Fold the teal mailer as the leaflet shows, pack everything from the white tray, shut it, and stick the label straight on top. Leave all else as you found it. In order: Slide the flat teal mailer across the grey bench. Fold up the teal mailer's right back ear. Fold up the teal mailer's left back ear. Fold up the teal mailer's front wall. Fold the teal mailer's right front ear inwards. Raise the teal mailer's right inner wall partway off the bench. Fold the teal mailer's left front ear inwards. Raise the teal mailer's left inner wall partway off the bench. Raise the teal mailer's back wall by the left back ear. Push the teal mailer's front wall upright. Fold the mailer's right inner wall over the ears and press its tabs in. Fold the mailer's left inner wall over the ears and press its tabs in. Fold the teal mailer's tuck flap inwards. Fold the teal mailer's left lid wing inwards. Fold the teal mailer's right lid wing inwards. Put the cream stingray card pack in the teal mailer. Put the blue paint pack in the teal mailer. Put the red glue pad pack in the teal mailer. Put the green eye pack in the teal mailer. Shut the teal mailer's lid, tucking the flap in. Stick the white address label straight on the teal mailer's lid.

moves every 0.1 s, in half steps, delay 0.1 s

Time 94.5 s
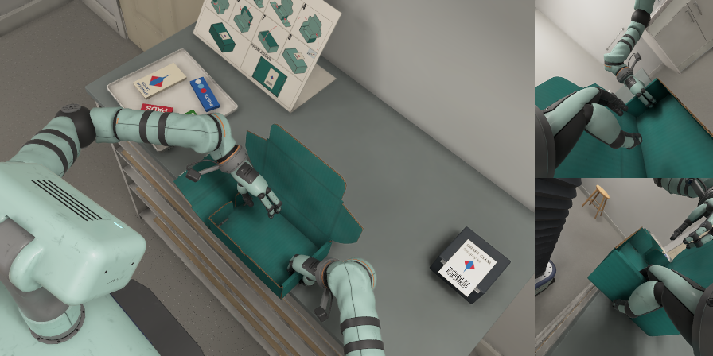C558 R529775352496600504430495572003t514533603i519549604m504549605e547727263 L504745383523596484422528556042t513486604i517432605m504431605e408719413

Rt504531481 L423500564500506500500t500503500i500501500m500501500
Rt505530482 L424504566498508501500
Rt504528484i499481491m499489494 L425506567
Rt503526486i499483492m499489495 L426506569500506500500
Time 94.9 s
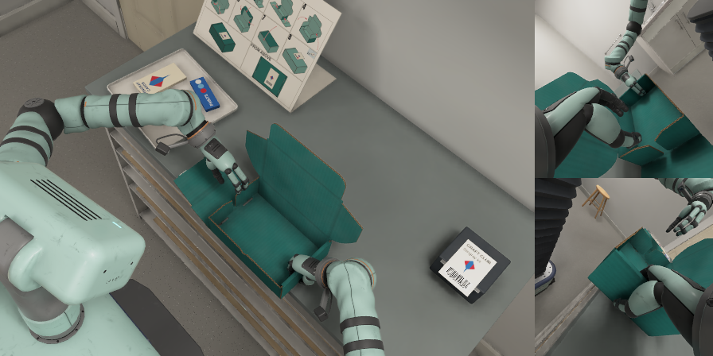C558 R529775352496600504430495572003t513533603i517549604m505549605e547727263 L487745397522596482425529559042t513488604i517433605m504432605e391715414

Rt503524488i499484493m499490495 L426506569500506500500
Rt501522489i495487494m499491496 L425504567500506500500
Rt501520491i493492496m499492496 L425506567500506500500
Rt503517493i495493497m500492497 L428516565500506500500
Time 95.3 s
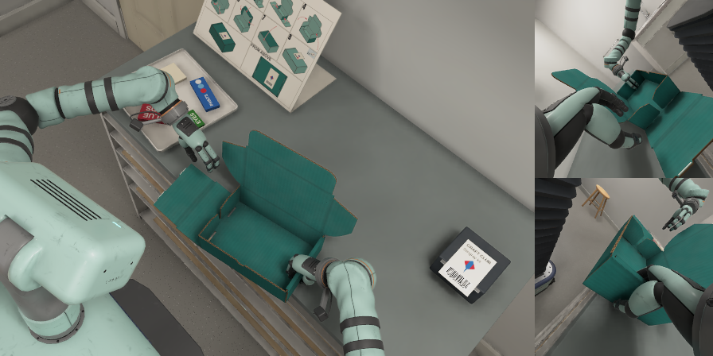C558 R529775352496600504430495572004t512532603i520547604m503550605e547727263 L471747413522596481427529562044t513489604i517433605m504432605e379712412

Rt504516494 L432530560500506500500
L444552549500506500500
Rt504517493m500492496 L461574535500506500500
L476590522500506500500
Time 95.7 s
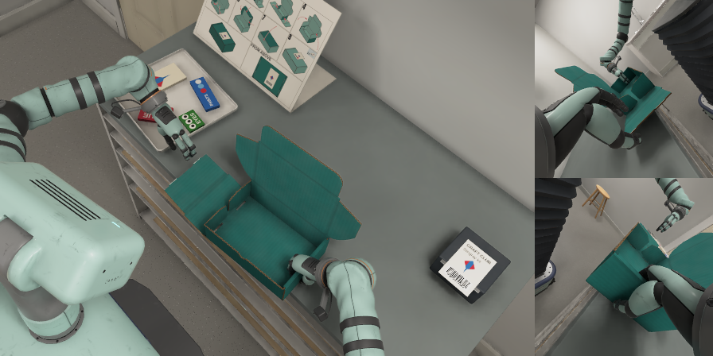C558 R529775352497600504430495572004t512532604i517548604m504550605e547727263 L458757425522595479430531565044t513489604i517433605m504432605e374713411

L486590512500506500500
Rt504520491i500488495m501492496 L493556505
L497518500
Rt504522490i499487494m501491496
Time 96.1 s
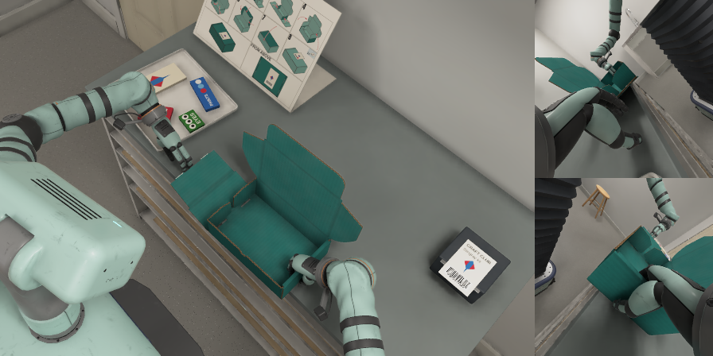C558 R529775353496600504430495572004t513532604i518548604m504549605e547727263 L455772428522595477433532567044t513489604i517433605m504432605e379722408

Rt503522490
Ri499486494m500490496
L500496497
hold
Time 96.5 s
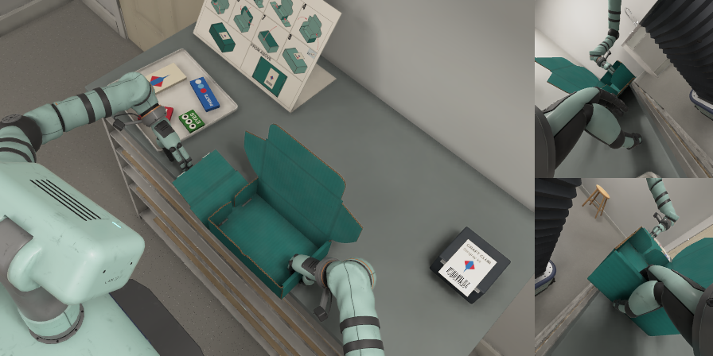C558 R529775352497600504430495572004t513532604i517548604m504549605e547727263 L455772427522595478433531567044t513489604i517433605m504432605e379722408

R500496497t503521491i500488495m500491496
Rt503519492m500492496
R500498497t503518492i499490496
R500498497t502517493m501493496
Rt502516494i499491497m501493497
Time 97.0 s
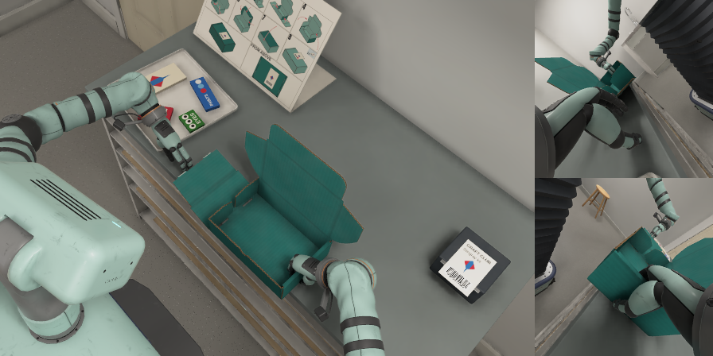C558 R529775352496600504430495572004t513532604i517548604m503549605e547727263 L455772427522595478433531567044t513489604i517433605m504432605e379722408

Rt502515494 L504494492499500498500
Rt502516494 L515486480495500493500
Rt502515494 L521472471490500490500
Ri500492497m500494497 L523452470485500486500
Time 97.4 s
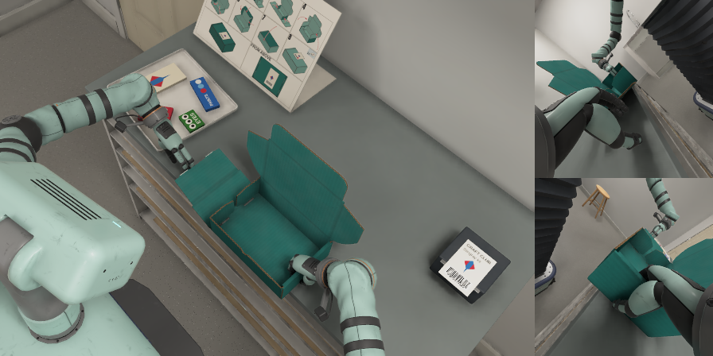C558 R529775352497600504430495572004t513531604i517548605m504548605e547727263 L457770425525594476434535566043t513489604i517433605m504434605e379722408

Rt502514495i500494498m500495498 L527442469483500483500
Rt501513495m500496498 L532442465487502485500e507516493
Ri500494498 L536446460491502491500m500498500e510516493
Rt501512496 L539454455495500496500
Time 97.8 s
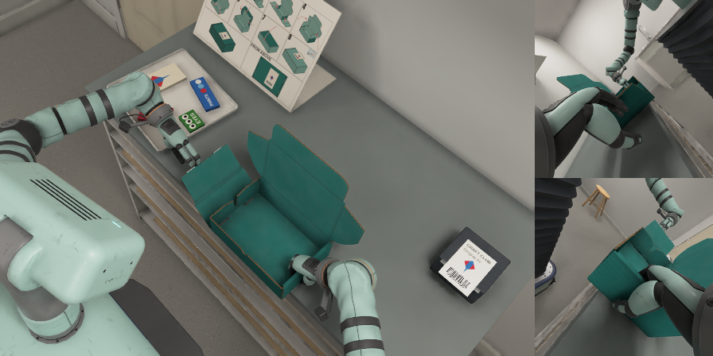C558 R529775352496600504430495572005t513531604i518548605m504549605e547727263 L464759418534588466439548562043t513489604i517433605m504433605e378724407

Ri500494498 L544460452
L548466450
L548474447
L550482446m499499501
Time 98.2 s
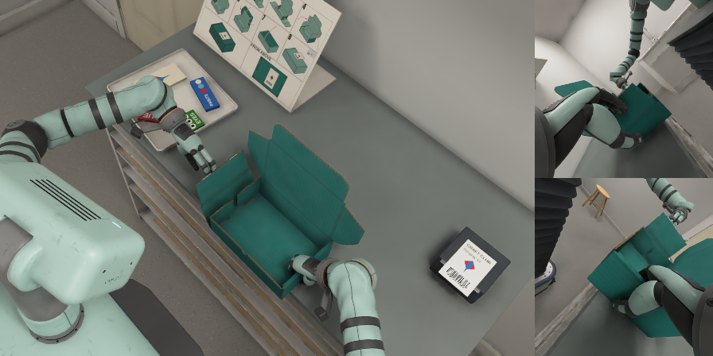C558 R529775352496600504430495572005t513531604i518548605m504549605e547727263 L474751407535587465439550562044t513489604i517433605m504432605e381725407

L546488451
L534498462
Rt501511496i499495498 L527504469
Rt501510496m500496498 L523512474
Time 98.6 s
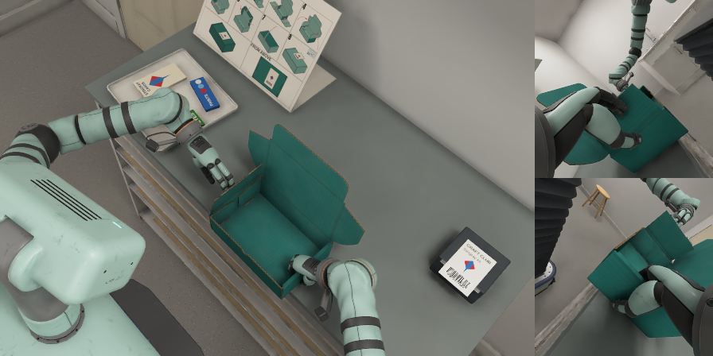C558 R529775352496600504430495572005t513531604i518548605m504549605e547727263 L483750398535587465439550562044t513489604i517433605m503432606e386727407

L520518476m501499499
Rt501512496i500494498 L518524477
Rt501516494i500492497m500495498 L516528481
Rt502519492i499490496m500493497 L511532485503500500500i501499500m500501500
